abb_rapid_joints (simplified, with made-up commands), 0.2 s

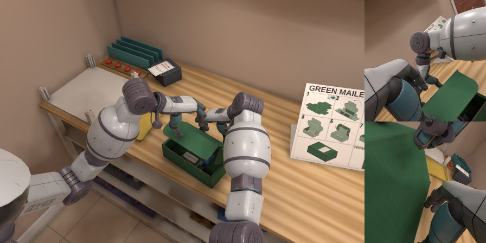R joints 82 11 -39 64 68 -82 -52, 858 31 855, 0 -1 -100, 11 99 -1, 90, tips 21 3 153, 30 113 154, 6 113 154. L joints 61 14 -20 119 25 -96 11, 729 58 1007, 16 -7 -98, -90 39 -18, 62, tips 21 -17 154, 30 -99 154, 6 -99 154. Torso joints 438. Base. Camera 171 -375 1770, 53 44 -72, 61 -79 -4
T_ROB_R: MoveAbsJ [82.4,10.8,-39.5,63.7,67.7,-82.3,-52.1], v10, fine, tool0;
T_ROB_R: g_MoveTo 89.6;
T_ROB_R: Set_thumb [21.2,3.2,153.1];
T_ROB_R: Set_index [29.8,113.2,154.4];
T_ROB_R: Set_middle [5.7,113.1,154.3];
T_ROB_L: MoveAbsJ [61.4,13.9,-19.7,118.8,25.1,-96.4,11.2], v10, fine, tool0;
T_ROB_L: g_MoveTo 61.9;
T_ROB_L: Set_thumb [21.3,-16.6,153.8];
T_ROB_L: Set_index [30.4,-98.7,154.3];
T_ROB_L: Set_middle [5.6,-99.2,154.2];
Set_torso [438.1];
Set_base [0.0,0.0,0.0];

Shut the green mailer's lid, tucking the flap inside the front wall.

T_ROB_R: g_MoveTo 90.1;
T_ROB_R: Set_thumb [21.3,2.9,153.1];
T_ROB_R: Set_index [29.7,113.5,154.4];
T_ROB_R: Set_middle [5.8,113.7,154.3];
T_ROB_L: MoveAbsJ [59.7,14.4,-19.8,119.4,24.7,-95.1,11.0], v80, fine, tool0;
T_ROB_L: g_MoveTo 62.1;
T_ROB_L: Set_thumb [21.3,-16.2,154.0];
T_ROB_L: Set_index [30.3,-98.1,154.4];
T_ROB_L: Set_middle [6.3,-99.6,154.2];
Set_base [0.0,-0.1,0.0];
